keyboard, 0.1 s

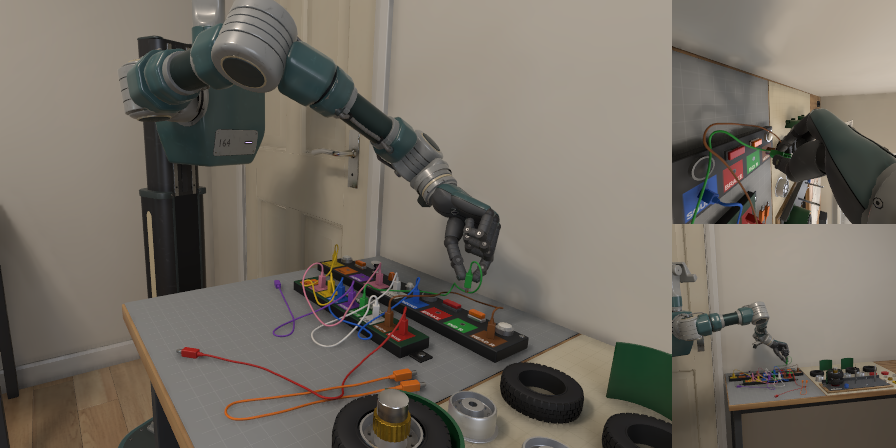R 208 204 612, -18 79 -58, 96 1 -28, 0, tips 17 38 124, 16 57 125, 7 45 63, -10 43 56, -22 41 51. Base. Camera 293, 1 21 98, 100 -3 0

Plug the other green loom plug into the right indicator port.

> f5 s1 k1 q1 thumb -1 -4 1 index -1 3 1
